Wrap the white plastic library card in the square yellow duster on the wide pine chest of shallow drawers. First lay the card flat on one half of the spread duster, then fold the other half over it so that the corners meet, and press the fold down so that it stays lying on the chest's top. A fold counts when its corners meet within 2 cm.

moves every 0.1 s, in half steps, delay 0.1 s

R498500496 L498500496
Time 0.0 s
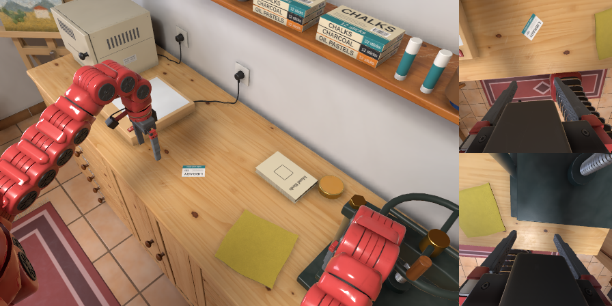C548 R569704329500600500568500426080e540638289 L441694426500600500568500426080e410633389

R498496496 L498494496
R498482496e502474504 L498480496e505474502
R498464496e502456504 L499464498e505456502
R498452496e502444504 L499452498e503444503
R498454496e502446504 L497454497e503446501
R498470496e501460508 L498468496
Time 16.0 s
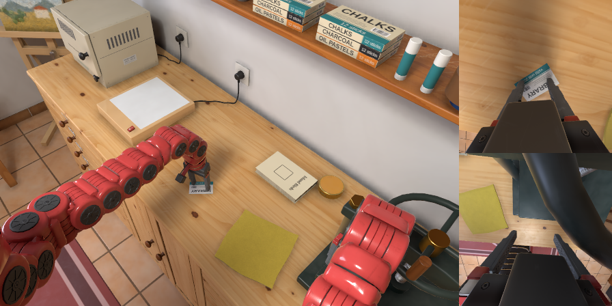C548 R569695329499600500568500426080e540629289 L477750434505599509589500454048e443669390

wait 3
L497504499
hold
L494506496
L482506492496500502500
L465508489491498504500
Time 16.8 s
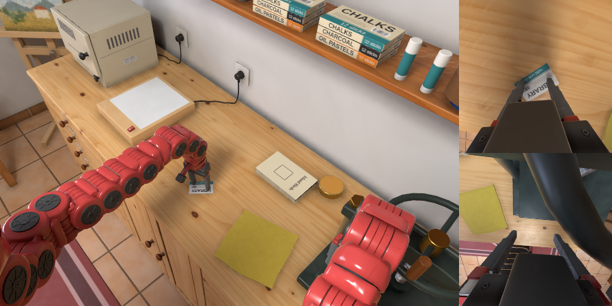C548 R569695329499600500568500426080e540629289 L477750434505599509589500454048e443669390

L443508487485492506500
L425508486483486507500
L413508488487474505500
L409508494491466504500
L406508502496460502500
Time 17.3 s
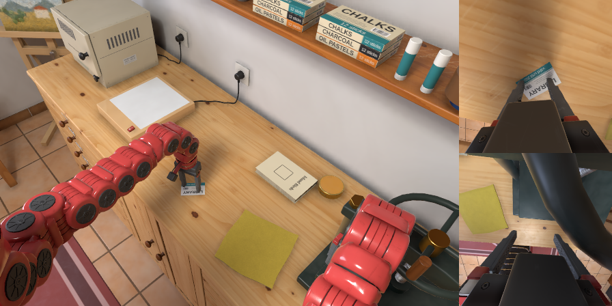C548 R569695329499600500568500426080e540629289 L466750432501600502592500461048e437670391

L405508507496458502500
L406508513498456501500
L407508517500456500500e446520501
L405508517500456500500e438504508
L406508519500458500500e437498511
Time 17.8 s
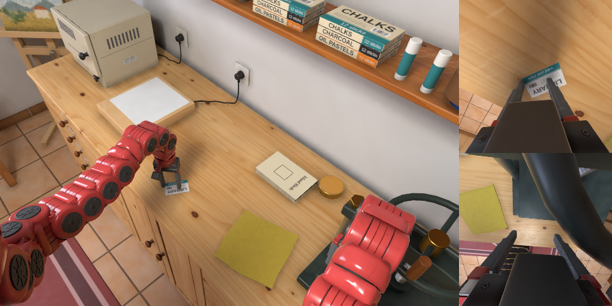C548 R569695328499600500568500426080e540629289 L448750434500600500599500489048e425676390

L405508517498458501500e444502510
L407508517498458501500e448506511
L411508520500458500500e445500514
L414508518500460500500e443492513
L425508513499468503500
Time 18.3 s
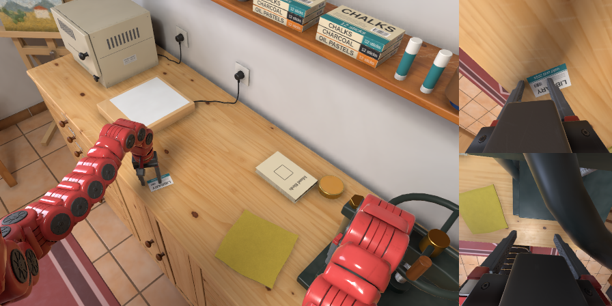C548 R569695329499600500568500426080e540629289 L430750438501600500598499519048e413677391

L437508511499476503500
L460508508499486503500
L477508503
hold
hold
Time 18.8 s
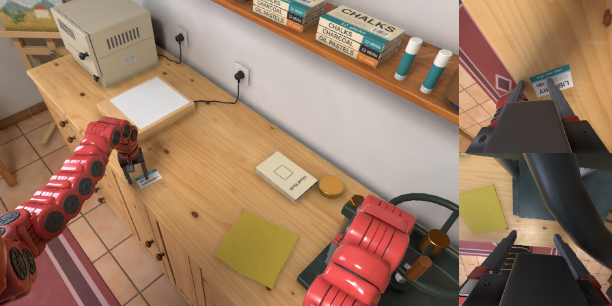C548 R569695329499600500568500426080e540629289 L419750441501600500594499535048e406676393

hold
L497496497
L497486497e496474506
L499484498
L498488496500500500500
hold
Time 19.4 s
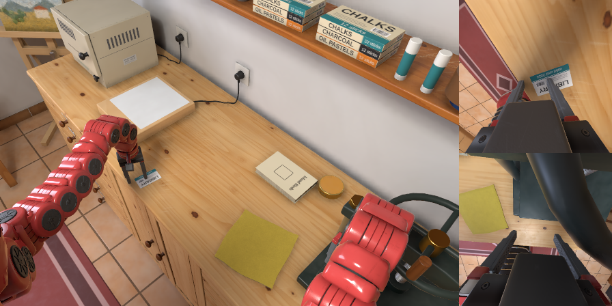C548 R569695329500600500568500426080e540629289 L418749441500600499594500535048e405674393

R498502496
hold
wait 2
L502498499
hold
hold
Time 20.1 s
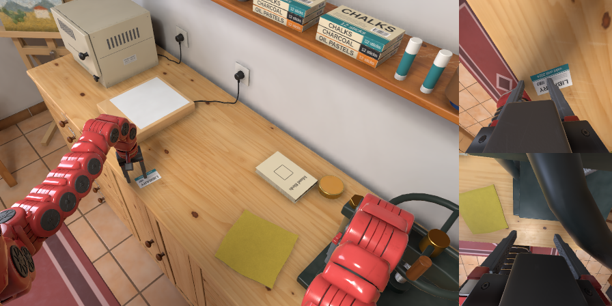C548 R569695329500600500568500426080e540629289 L418748441500600500594500535048e404674393

L501500497
hold
hold
L499500498500532500477
L499500498500564500500
L499500498500590500500
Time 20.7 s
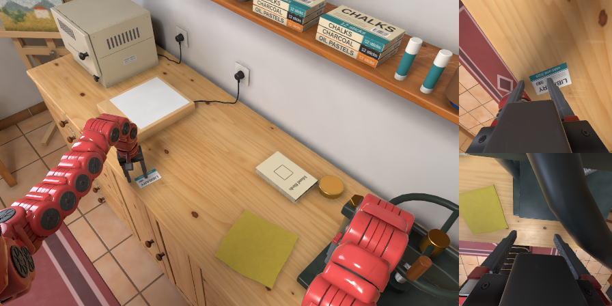C548 R569695329499600500568500426080e540629289 L419748441500600500596500528043e405673393

L500502494500598500500
L498500496502600499500
L500500496500598500500
L509498501500584500500
L522498506500566500500
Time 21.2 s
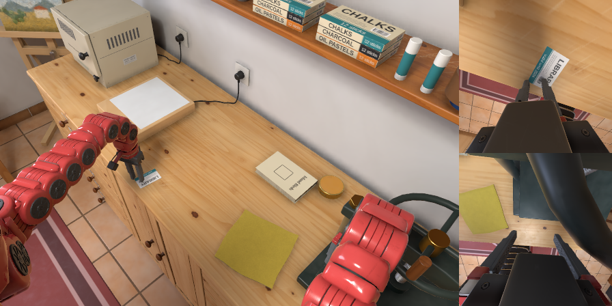C548 R569695329500600500568500426080e540629289 L419748441500600500591500459025e402666396

L531500507500552500500
L534500508500546500500
L532498509500544500500
L534498508502542499500
L529502507502534499500
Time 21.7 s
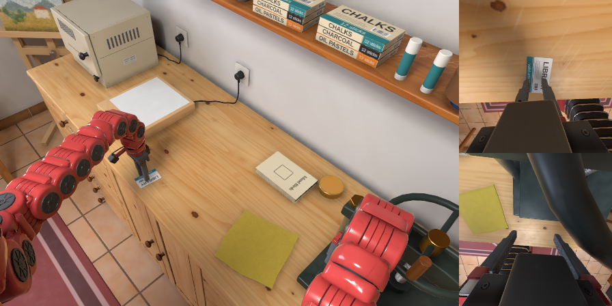C548 R569695329500600500568500426080e540629289 L425748443500600499569500428025e407664399

L526506505502526499500
L514512503
L507514501502506499500
hold
R498500496 L499506498
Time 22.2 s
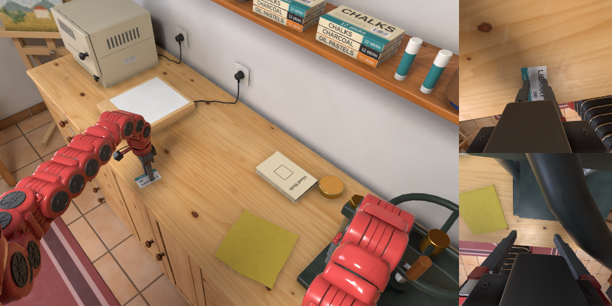C548 R569695329500600500568500426080e540629289 L429750444501600500558500419025e411666400

hold
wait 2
L499502498
L499504498
hold
L498506494
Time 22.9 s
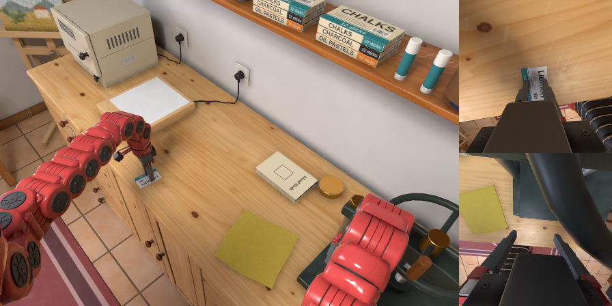C548 R569695329500600500568500426080e540629289 L429750444501600501558500419025e411666400

L486506486500496500500
L471508477498492501500
L457508470498488501500
L449508465498486501500
L446508464498484501500
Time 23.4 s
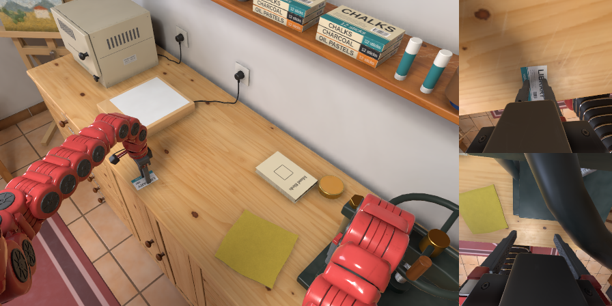C548 R569695329499600500568500426080e540629289 L425750441500600501562500421025e408665398

L449506465498486501500
L465496473498490501500
L481488484
L495486493
hold
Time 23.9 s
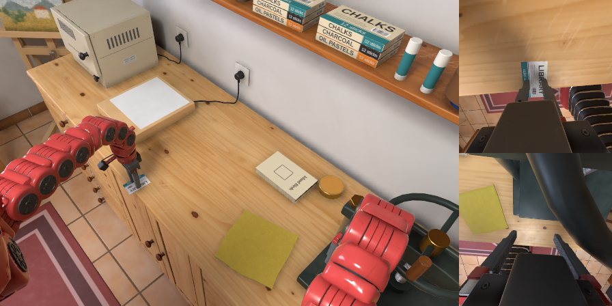C548 R569695329499600500568500426080e540629289 L417750436500600500567500426025e400660395

L499494498
hold
hold
hold
L508502508
L515506515
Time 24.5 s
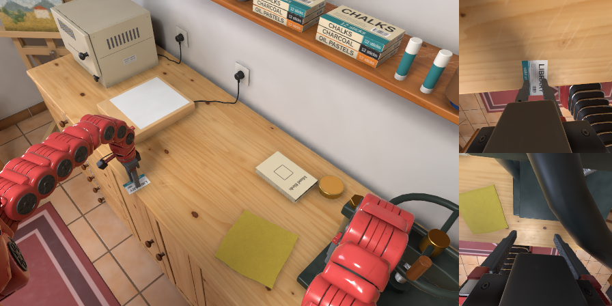C548 R569695329500600500568500426080e540629289 L417748436500600500567500426025e399659394

L514510514
L508512508
L502512499
L501510497
L498508496
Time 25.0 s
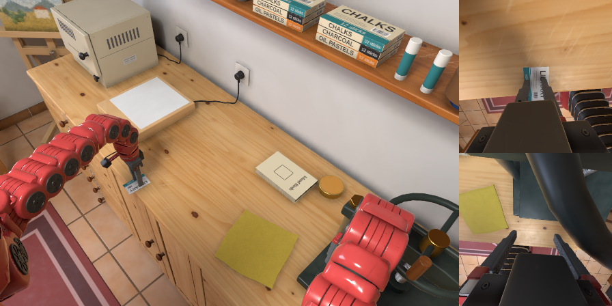C548 R569695329500600500568500426080e540629289 L419750439500600500567500426025e402662396

L498508496
L495508493500496500500
L491508489500494500500
L487508484500492500500
L484506483500492500500
